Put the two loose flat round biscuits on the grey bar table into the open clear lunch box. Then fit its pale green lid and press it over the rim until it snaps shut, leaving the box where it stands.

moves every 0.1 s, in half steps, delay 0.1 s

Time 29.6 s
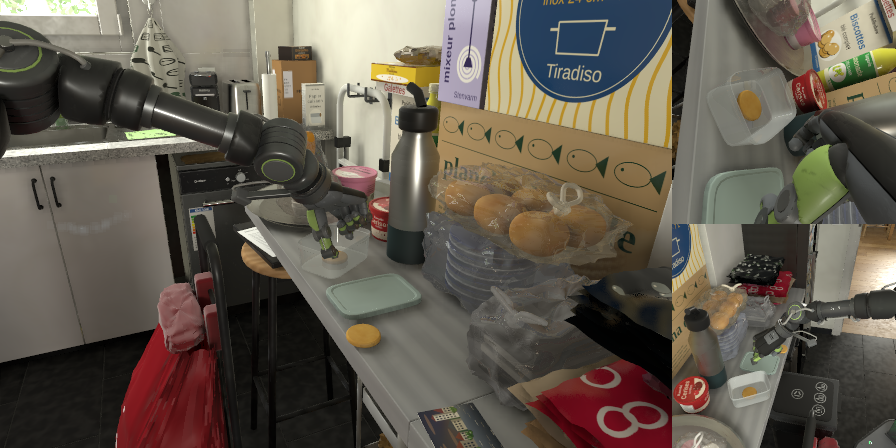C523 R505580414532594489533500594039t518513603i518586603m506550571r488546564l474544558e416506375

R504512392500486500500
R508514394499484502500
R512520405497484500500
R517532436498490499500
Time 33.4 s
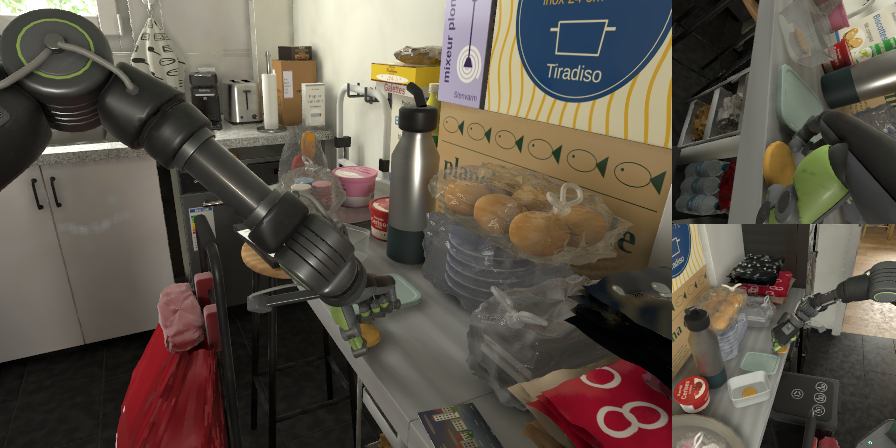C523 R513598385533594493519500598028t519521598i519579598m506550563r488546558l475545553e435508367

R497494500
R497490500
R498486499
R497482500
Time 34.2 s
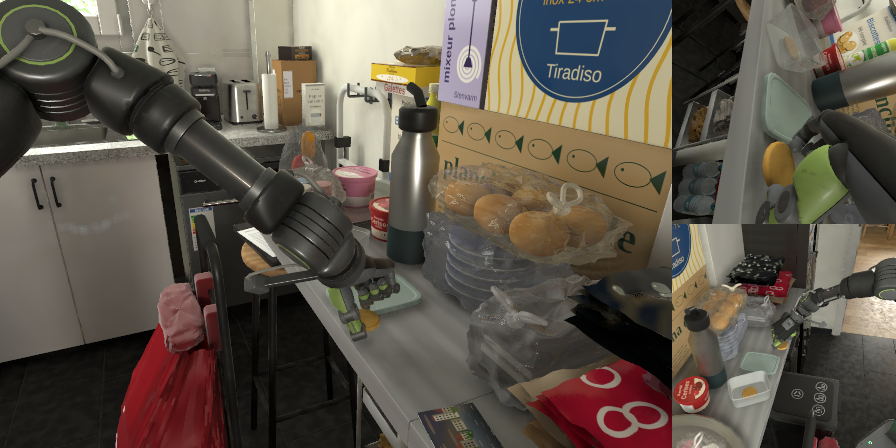C523 R512589387534594494519500598028t519521598i519579598m506550563r488547557l474545552e430504367

R481430563500506500500
R480448585498512499500
R480474602498518499500
R483492609500520500500
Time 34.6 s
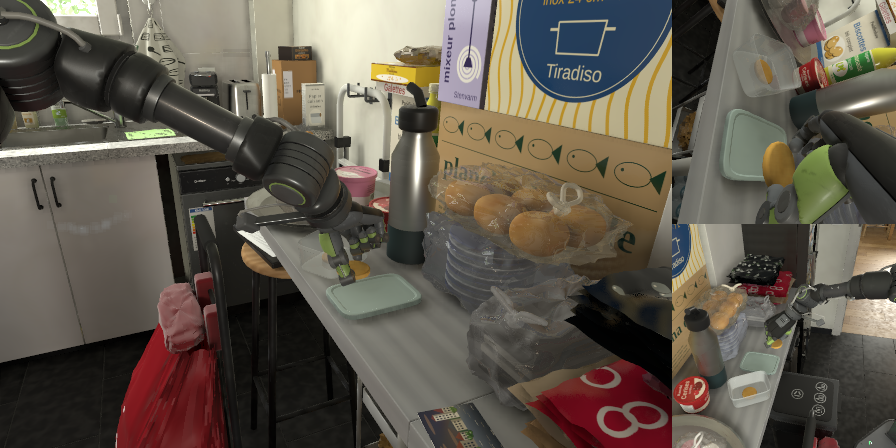C523 R508578404533594490528501596028t519521598i519579598m506550563r488547557l474545552e419504373

R483496611502522501500
R483496609502522501500
R481496607501520498500
R481500597501516498500
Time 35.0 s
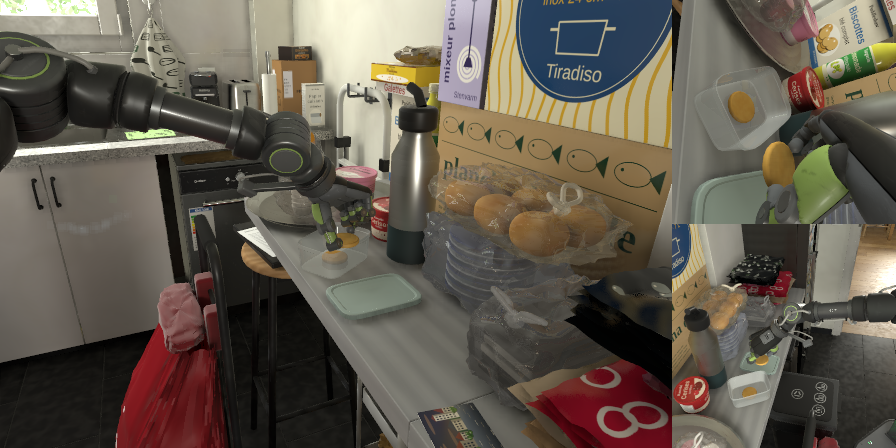C523 R505578428531594485542501591028t519521598i519579598m506550563r488547557l474545552e414516381

R482504589503510500500t500505498
R486506567
R490506547
R494502522
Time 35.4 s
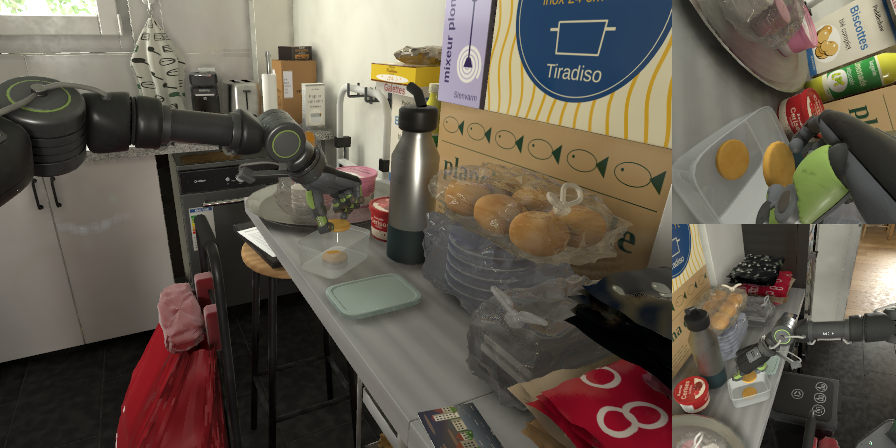C523 R503579444530594484546501589028t518521598i519579598m506550563r488547557l474545552e416525384

hold
hold
hold
hold
hold
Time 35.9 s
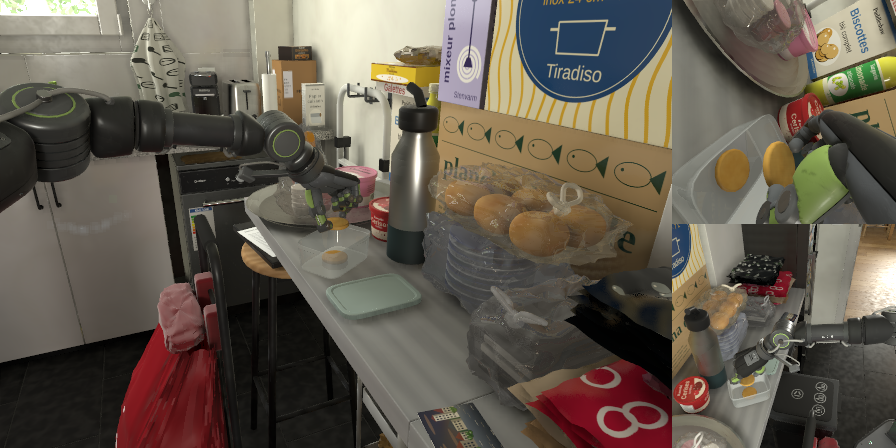C523 R502580445530594484546500589028t518521598i519579598m506550563r488547557l474545552e416526384

hold
R500496497
hold
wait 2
R496514499
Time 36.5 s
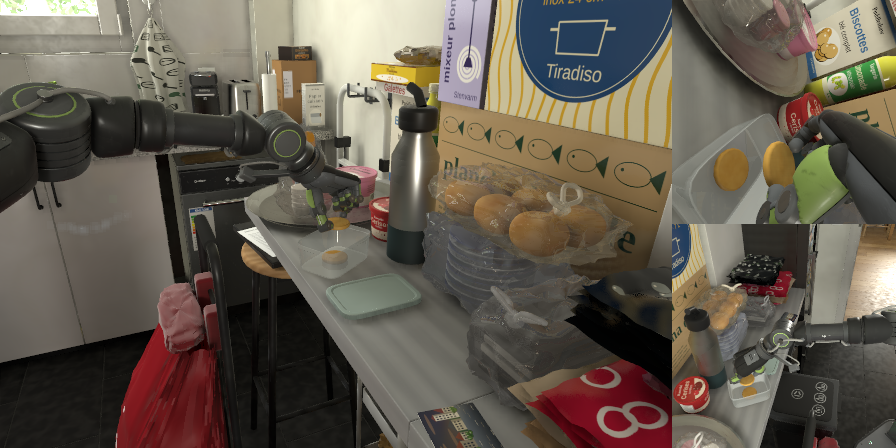C523 R503579445530594484546500589028t518521598i519579598m506550563r488547557l474545552e416525384

R496532499500502500500
R496544499
R496546499
R497542498
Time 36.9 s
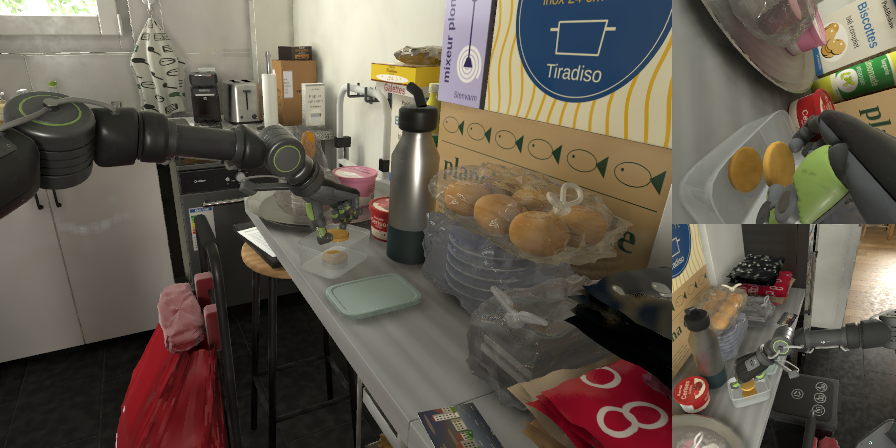C523 R502588445530594484547500588028t518521598i519580598m506550563r488547557l474545552e417529385

R498532499
R496524499
R496516499t500504499i500497500
R496508499t500501500i500499500
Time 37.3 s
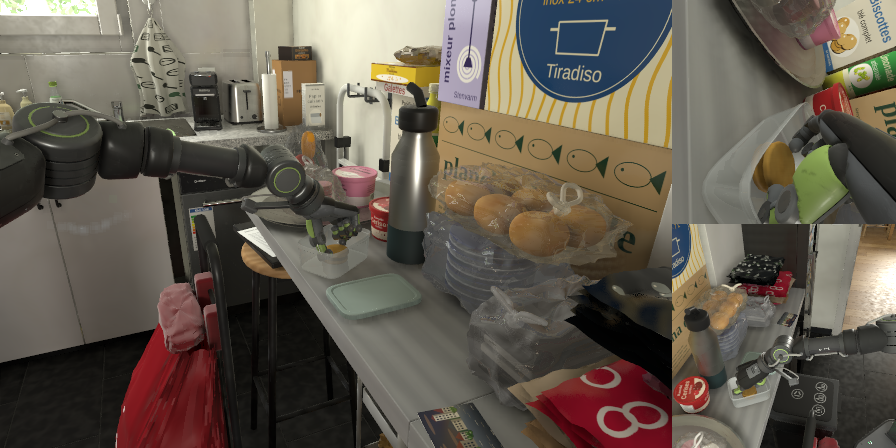C523 R502594445530594484547500588028t518521598i519580598m506550563r488547557l474545552e417532386

Rt500499500i500501500
R498498499t500498500
Rt500497501i500503500
Rt500497501
Ri499503501m500500503r500500502l500500501
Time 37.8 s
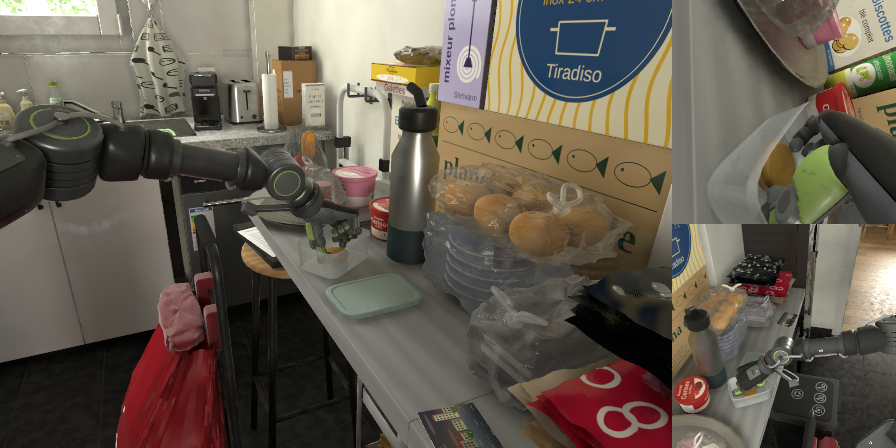C523 R502595445530594484547500588032t518518598i519582598m506550563r488547557l474545552e417532386

Rm500500505r500500503l500500503
hold
Rm500500505l500499502
Rr500500502l500500501
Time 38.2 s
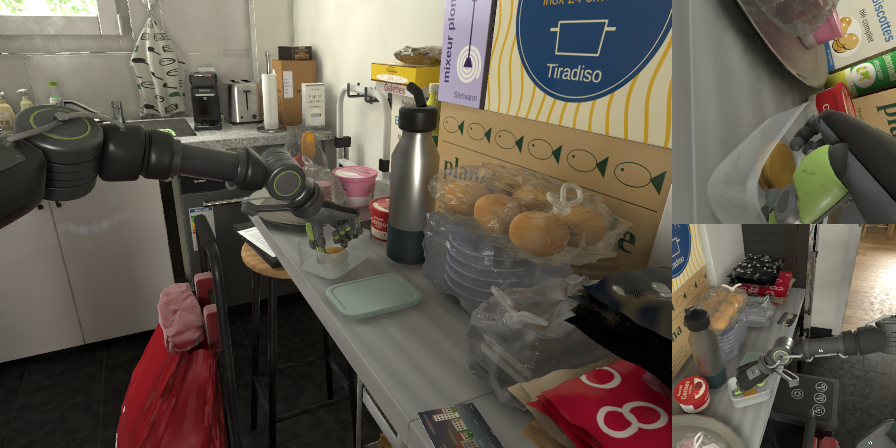C523 R502595445530594484547500588033t518517599i519584599m506550568r488547559l474545555e417532386

Rm500500503l500500501
Rl500500501
Rr500499503l500499503
R497494498
R497486498
R498468499
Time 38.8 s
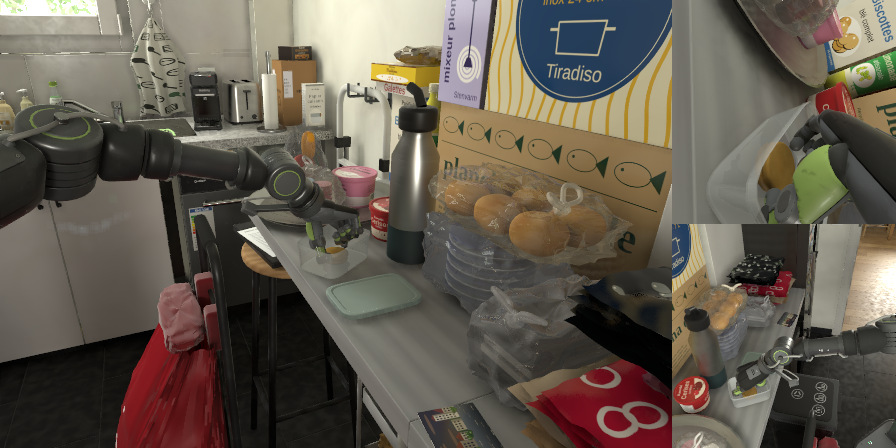C523 R502594444530594484547500588033t518517599i519584599m506550571r488546563l474544558e417531386

R498448499t499497504i499502503
R498426493t498492510i498507509
R500416483498496499500t498490513i498508511
R503438472498482499500i499506508
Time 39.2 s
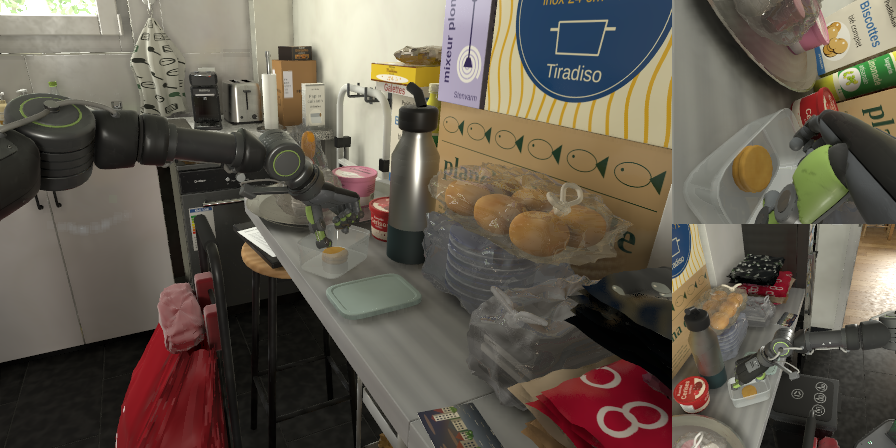C523 R502582444530594484546500589041t517513605i517589605m506550571r488546563l474544558e415525385

R507472463500470500500e516448477
R511494454500466500500
R509500450498464499500
R507502446498464499500
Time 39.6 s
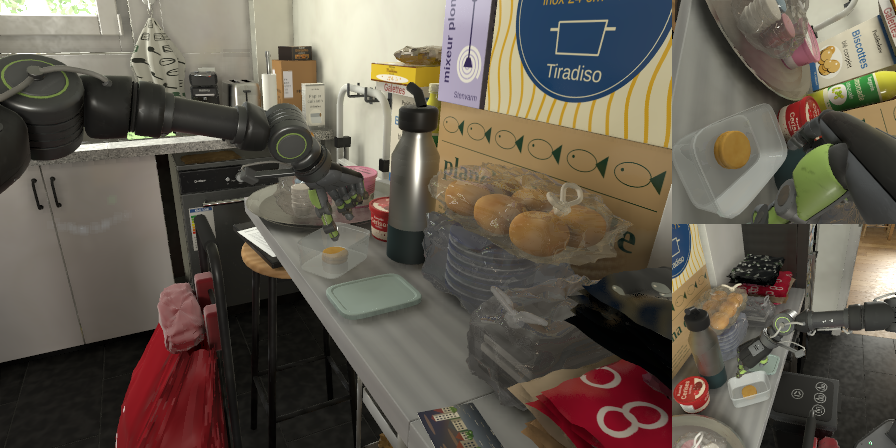C523 R505577435534594491526500596048t516507613i517593610m506550571r488546563l474544558e419515379

R508500449500464500500
R509500447500462500500
R510502445498462499500
R509502447498464499500
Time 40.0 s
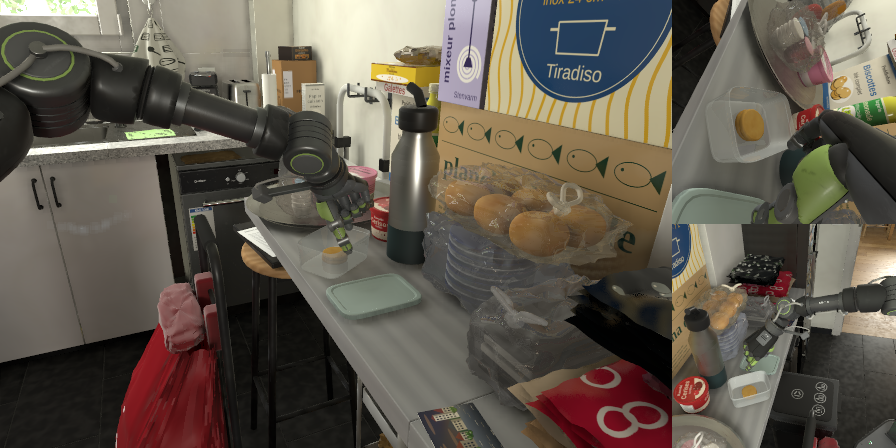C523 R507577425535594500499500600048t516507612i517593610m506550571r488546563l474544558e427509373

R509502450498464499500
R509502450498464499500
R510508453498466499500
R507518460500472500500
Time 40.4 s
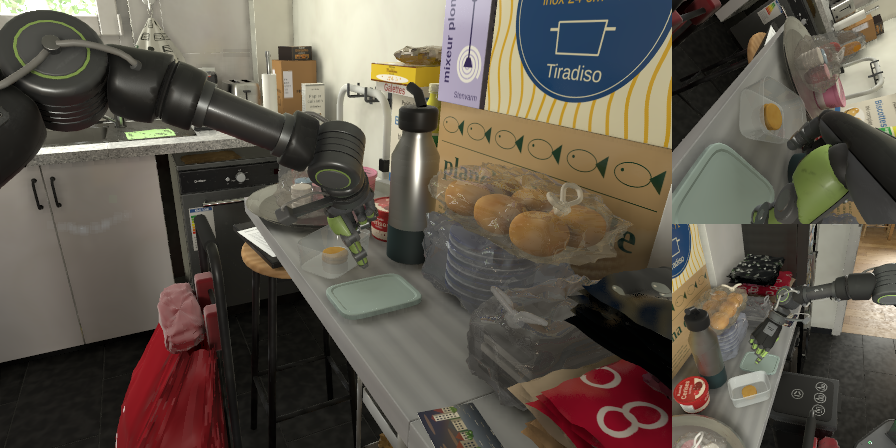C523 R509578414535593509472501596048t516507612i517593610m506550571r488546563l474544558e436508367

R505528469500480500500
R503536480500488500500
R500536490
R498522499
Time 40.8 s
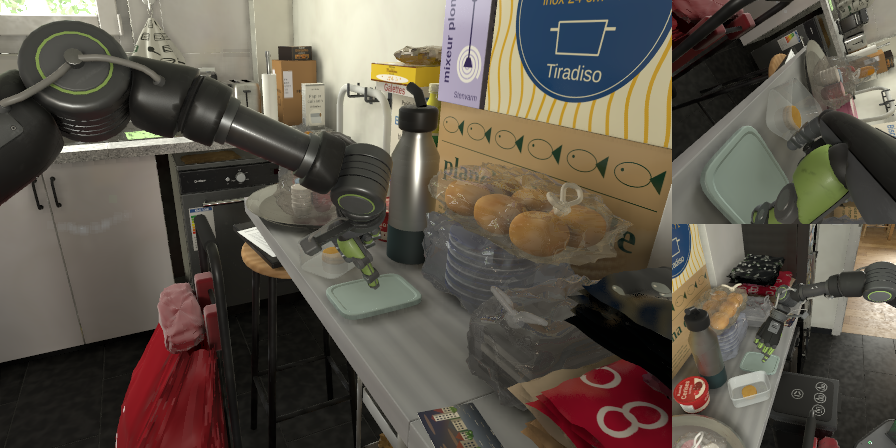C523 R511585408533593514460501591048t516507612i517593610m506550571r488546563l474544558e441511365

hold
hold
hold
hold
hold
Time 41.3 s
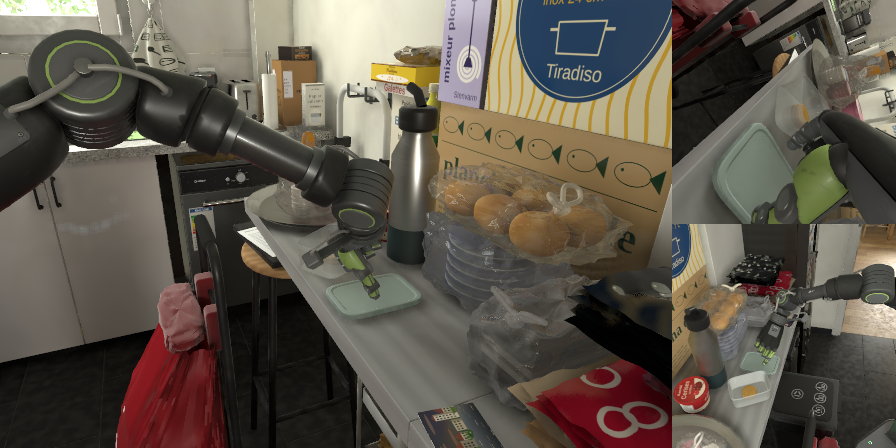C523 R511587408533593514460501592048t516507612i517593610m506550571r488546563l474544558e441512365

Rt500497500i501504499m500500504r500500501
Rt500490499i503512496m499506518r500500513l500499505
Rt500482497i506518493m499534536r499517536l499505522
Rt500481496i507517492m500554533r498549541l496531535
Rt500484495i506513493m500556517r499567525l493561522
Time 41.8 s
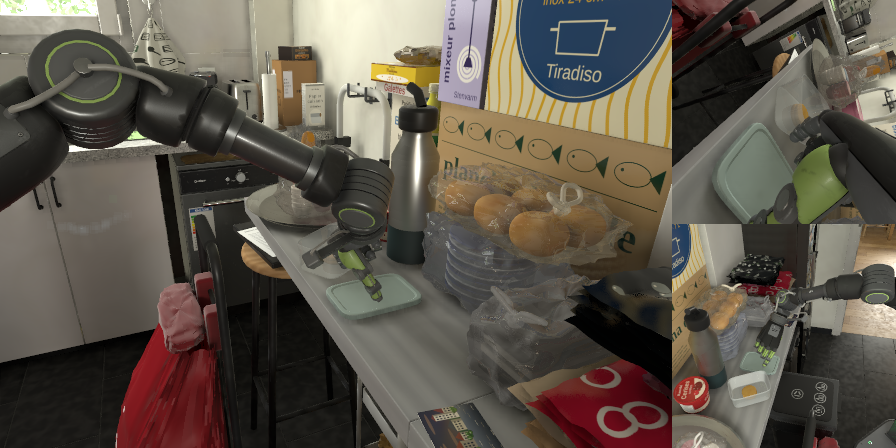C523 R511587409533593514460501592084t516492611i522608605m505575605r487558597l473548579e441512365

Rm502537501r502557504l494560504
Rm501520495l496539490
R497498498m501511497r502512495l500514491
R496500499t501502500i500497502m500503501r501501500
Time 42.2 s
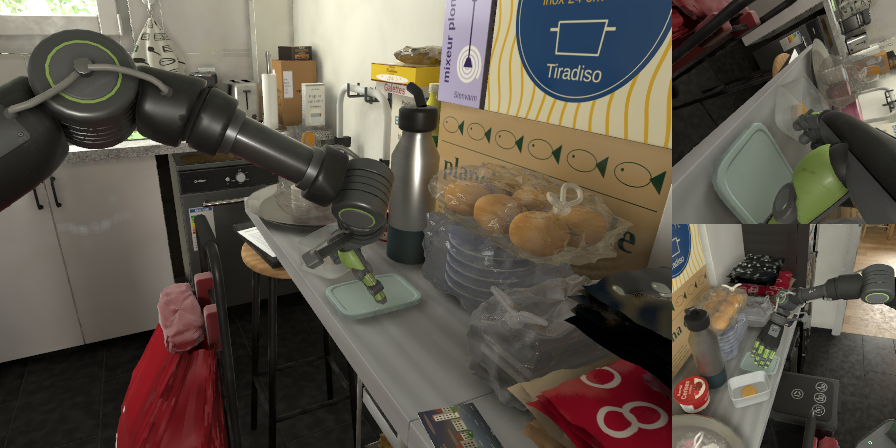C523 R511587408533593514460501592084t516483607i525615601m506614606r488615602l467607584e441512365

R495512504t500505502i500496502m500501500r500499501
R494526508t500502500i500497501m500498501
R495534506t500501500
R495534506
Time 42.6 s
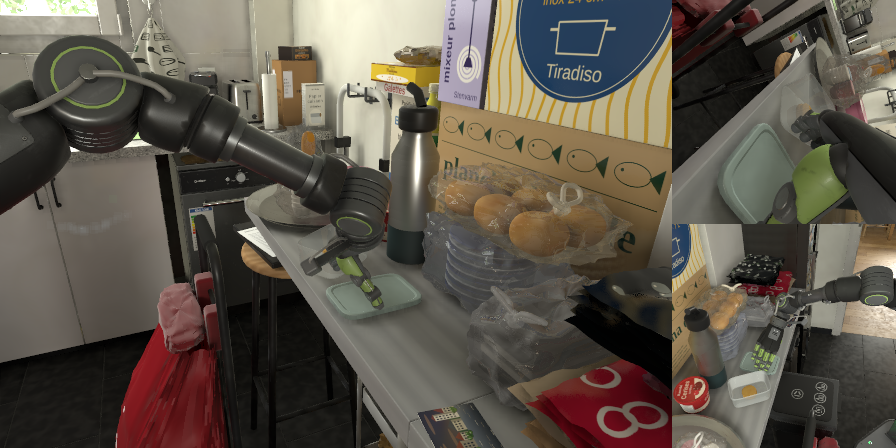C523 R510592410533593513460501592084t516486608i525612602m506615606r488614602l468608583e442514366

R496524502i500501500
R496516499
hold
hold
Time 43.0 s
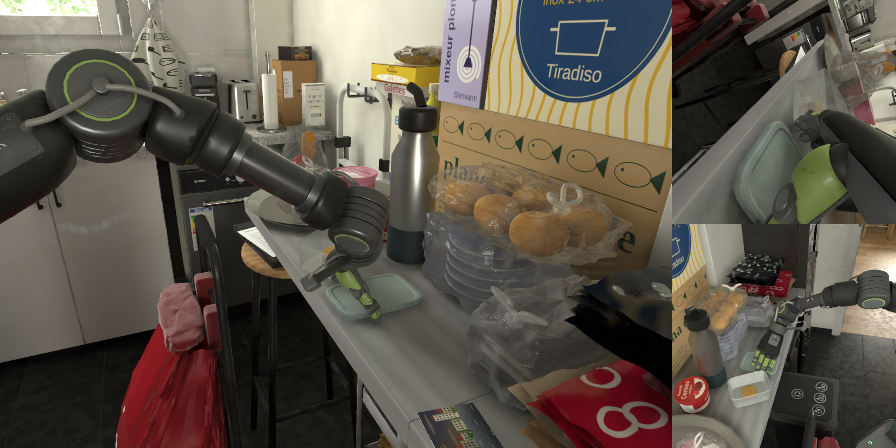C523 R510597410533593514460501592084t516486607i525613602m506614606r488614603l468608583e443516367

R498498499
hold
Rt500502500i500497502m500498501r500497502l501498502
Rt500504501i500495503m500496503r500495503l501496504
Ri500495503r500495503
Rt500505502i500495503m500496503r500495503l501496503
Rt500504502i500496503m500496503l501496503
